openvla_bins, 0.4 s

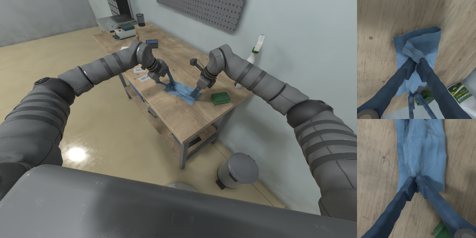R 85 -139 678, -30 35 89, 50 -73 46, 1. L -39 -201 717, 48 31 82, 55 -84 0, 1. Camera 1416, 0 -58 -82

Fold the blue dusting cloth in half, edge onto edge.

127 134 134 125 127 128 0 126 137 135 132 131 128 0
